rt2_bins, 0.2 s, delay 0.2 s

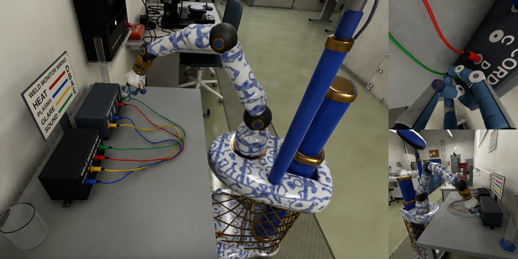R 662 9 61, 43 16 -89, 84 31 46, 19, tips 0 28 101, 9 -8 143, -9 -8 143. Base. Camera 131 776 650, 19 -74 -65, -95 -30 7

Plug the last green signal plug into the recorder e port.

0 130 129 128 128 128 128 239 128 128 127 127 127 127 129 127 127 128 128 128
